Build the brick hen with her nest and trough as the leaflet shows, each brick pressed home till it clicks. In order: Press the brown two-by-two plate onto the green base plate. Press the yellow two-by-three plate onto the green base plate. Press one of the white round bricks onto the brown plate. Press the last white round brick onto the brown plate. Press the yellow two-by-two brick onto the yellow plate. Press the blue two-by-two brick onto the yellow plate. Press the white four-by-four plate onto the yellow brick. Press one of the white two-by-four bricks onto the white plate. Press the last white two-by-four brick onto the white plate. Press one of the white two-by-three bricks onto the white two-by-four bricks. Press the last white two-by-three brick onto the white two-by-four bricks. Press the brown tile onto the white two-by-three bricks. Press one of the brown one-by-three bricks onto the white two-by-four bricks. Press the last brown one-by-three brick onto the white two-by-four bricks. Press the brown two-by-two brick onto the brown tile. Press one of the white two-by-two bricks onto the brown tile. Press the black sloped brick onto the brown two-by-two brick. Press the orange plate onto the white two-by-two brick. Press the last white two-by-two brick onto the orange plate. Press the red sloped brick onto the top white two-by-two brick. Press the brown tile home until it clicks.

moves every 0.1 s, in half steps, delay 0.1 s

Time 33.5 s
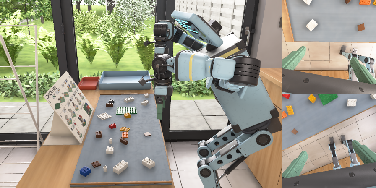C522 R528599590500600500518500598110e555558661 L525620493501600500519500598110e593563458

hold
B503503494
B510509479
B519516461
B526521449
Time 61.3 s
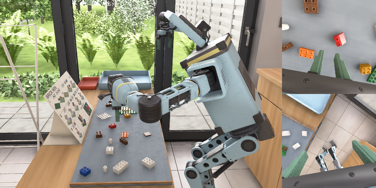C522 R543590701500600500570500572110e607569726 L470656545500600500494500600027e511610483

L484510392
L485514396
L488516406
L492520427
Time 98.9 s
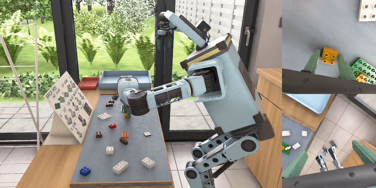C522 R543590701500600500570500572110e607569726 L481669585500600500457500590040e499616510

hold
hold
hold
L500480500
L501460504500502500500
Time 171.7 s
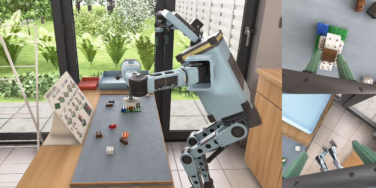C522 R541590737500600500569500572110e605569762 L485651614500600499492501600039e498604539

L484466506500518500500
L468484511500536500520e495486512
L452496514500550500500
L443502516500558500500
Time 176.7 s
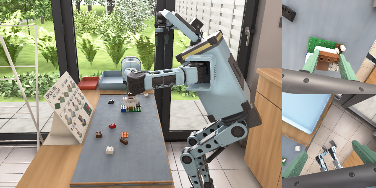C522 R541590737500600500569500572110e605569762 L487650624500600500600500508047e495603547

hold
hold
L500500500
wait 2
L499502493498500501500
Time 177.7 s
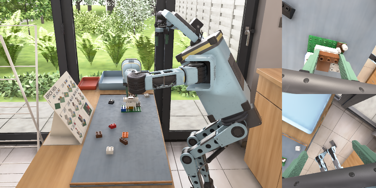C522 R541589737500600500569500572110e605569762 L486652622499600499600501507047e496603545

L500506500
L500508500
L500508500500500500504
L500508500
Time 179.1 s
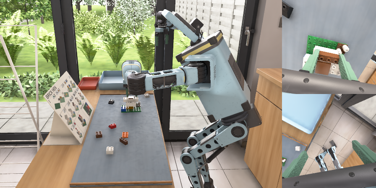C522 R541590737500600500569500572110e605569762 L486655621499600499600501507047e496605545

L500500500500500500500
L500498500
hold
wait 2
L500474500
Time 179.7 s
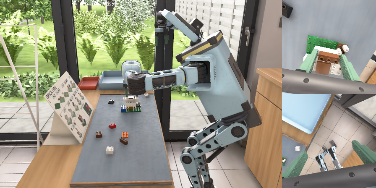C522 R541590737500600500569500572110e605569762 L486655621499600498600501507055e496605546

L499450496
L498448473500508500500
L497462443500514500504
L496476413500520500500
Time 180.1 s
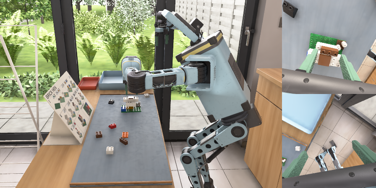C522 R541590737500600500569500572110e605569762 L486647619499600498600501505055e496601544

L495488396502526499500e545488403
L494498389499528498500
L494504389500528500500
L494510389500526500500
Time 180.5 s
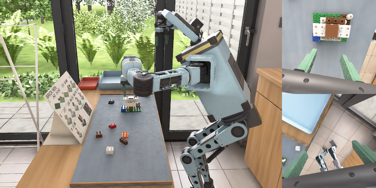C522 R541589737500600500569500572110e605569762 L485644598499600499599501487059e505599525

L494512386500526500500
L493514387500528500500
L493516387500528500500
L494518389497528500500
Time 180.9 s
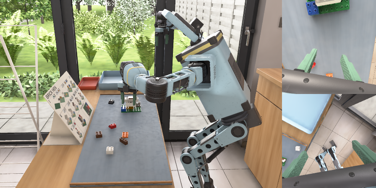C522 R541590737500600500569500572110e605569763 L483646574499600500594501467059e521599506

L494518389498528501500
L494520389500528500500
L494522389500526500500
L495524390500526500500
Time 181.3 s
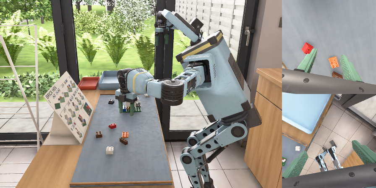C522 R541590737500600500569500572110e605569763 L482650550500600500586500448059e537597495

L496526392498526501500e553494477
L497530399498526501500e543498483
L496530410500524500500e532498489
L496532429500518500500
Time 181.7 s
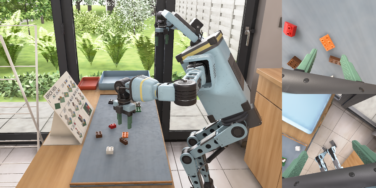C522 R541590737500600500569500572110e605569762 L481656527500600500574500433059e549595490

L499532449497512500500
L500518474
hold
L500500500500500500500
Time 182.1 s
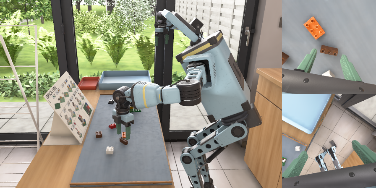C522 R541590737500600500569500572110e605569762 L480662515500600500567500426059e552595489

L500500500
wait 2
L499510498
L496520498
L496530498500502500500
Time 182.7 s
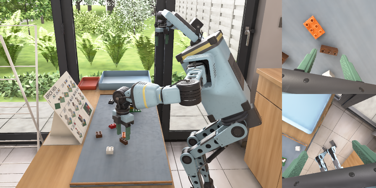C522 R541590737500600500569500572110e605569762 L480663515500600500567500426059e551595489

L499534498
L499526498
L500512500
hold
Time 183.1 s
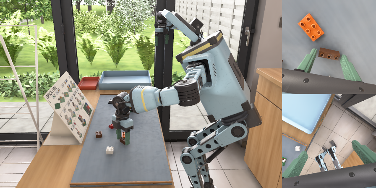C522 R541590737500600500569500572110e605569762 L479669515500600500566500425059e550595490

L500500500
L500500500500500500479
hold
L500500500
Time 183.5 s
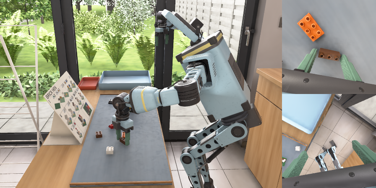C522 R541590737500600500569500572110e605569762 L479670515500600500566500425055e550595490

hold
hold
hold
L500478500
L499458506500498500500
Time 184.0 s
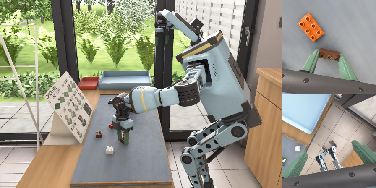C522 R541590737500600500569500572110e605569762 L479669515500600500566500425047e550595490

L502452527500492500500
L504458551500484500500
L505462579500478500500
L508464597502474499500
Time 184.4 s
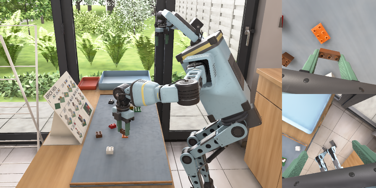C522 R541590737500600500569500572110e605569762 L480659522500600500573500431047e550595490

L507468606502470499500
L508472607502470499500
L508474607502470499500
L508474607502468499500
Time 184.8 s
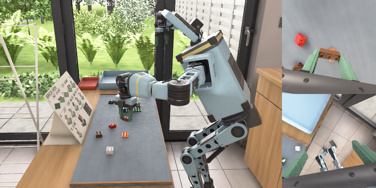C522 R541590737500600500569500572110e605569762 L482652545500600500586500448047e541596493

L509478609502468499500
L509480609502468499500e427506547
L509482609502468499500e428498551
L508482607500470500500e427500560
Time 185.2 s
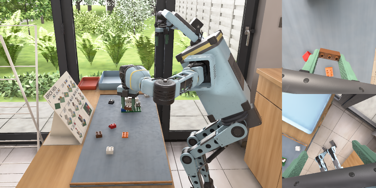C522 R541589737500600500569500572110e605569762 L484647568500600500596500471047e527599501

L508486607500470500500
L509488609502468499500
L510494603502470499500
L508500592500472500500
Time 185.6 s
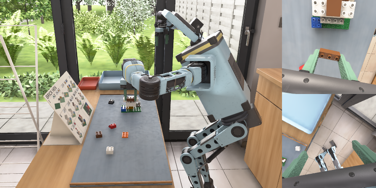C522 R541590737500600500569500572110e605569762 L486644592500600500600500493047e511599516

L507510572500478500500e461502560
L504518549500486500500
L502526524
L502530506502498499500
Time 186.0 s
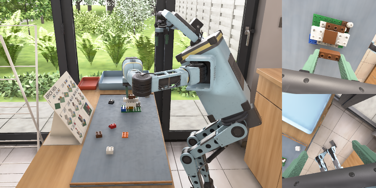C522 R541590737500600500569500572110e605569762 L488647605500600499600500507047e502600529

L500524500
L499516498
L500508500
hold
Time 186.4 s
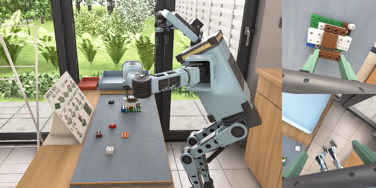C522 R541590737500600500569500572110e605569762 L488652606500600500600500508047e502603530

hold
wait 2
L499502506498500501500
L499502511
L499504508498500501500
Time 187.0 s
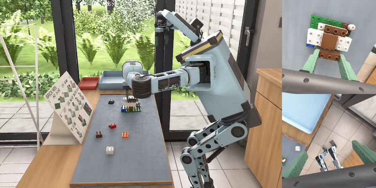C522 R541590737500600500569500572110e605569762 L488652606500600499600500508047e502603530

L498506504
L501506502
L500506500
L500508500
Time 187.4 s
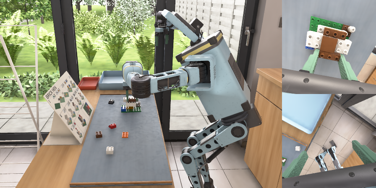C522 R541590737500600500569500572110e605569762 L488653607499600499600501508047e501603532

L500508500500500500504
L501508502
L500510503
L500514503
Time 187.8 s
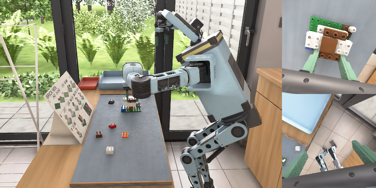C522 R541589737500600500569500572110e605569762 L488654607499600499600501508047e501604532

L500514503
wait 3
L500504500
L500502500502500499510
L500500500500500500508
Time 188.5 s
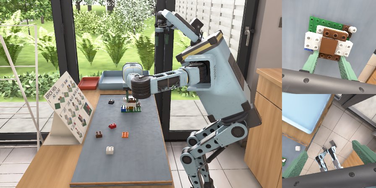C522 R541590737500600500569500572110e605569762 L488655608499600499600501508047e501604532

hold
hold
hold
hold
L500472500
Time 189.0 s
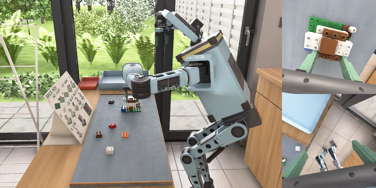C522 R541590737500600500569500572110e605569762 L488655608499600499600501508055e501605532

L497448497502502499500
L488452476502512499500
L475472451500524500488e519480464
L463488427500536500500e531486446
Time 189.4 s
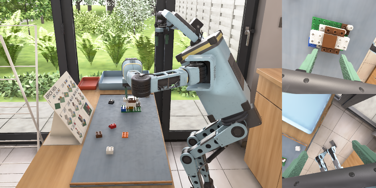C522 R541590737500600500569500572110e605569762 L486647606500600500600500504055e502602530

L454498413500544500500e539494440
L452506407500546500500e540498444
L452510407498546501500
L452512407498546501500
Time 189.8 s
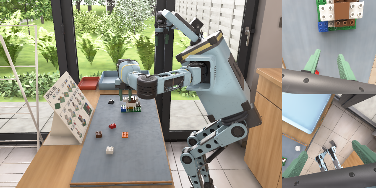C522 R541589737500600500569500572110e605569762 L477646588500600500596500474043e509599518

L452514407500546503500
L452516407500546500500
L454518406500546500500
L453520409498546501500
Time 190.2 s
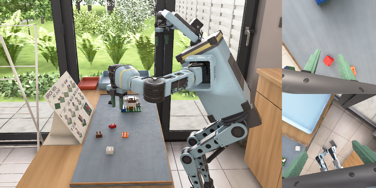C522 R541589737500600500569500572110e605569762 L467649568500600500582500443043e517600510

L453522409498546501500
L453524409498546501500e515498487
L455526410498544501500e509496492
L458528418498542501500
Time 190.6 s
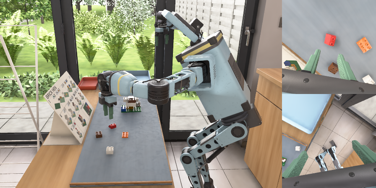C522 R541589737500600500569500572110e605569762 L456654549500600500558500418043e521600506

L463530427498538501500
L470530442498530501500
L480528460500520500500
L489516480500510500500
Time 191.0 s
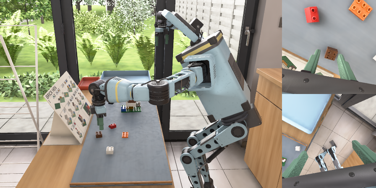C522 R541590737500600500569500572110e605569762 L448660533500600500533500406043e521601507

L498506494
hold
hold
hold
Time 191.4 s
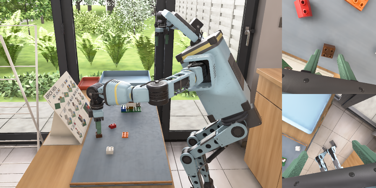C522 R541590737500600500569500572110e605569762 L447662530500600500529500404043e520602507

L498506501500502500500
L498514504500504500500
L498528504500504500500
L498534501
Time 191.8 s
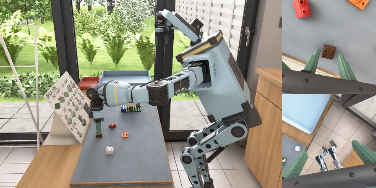C522 R541590737500600500569500572110e605569762 L446665531500600500527500404043e520603507

L500526500
L500512500
hold
hold
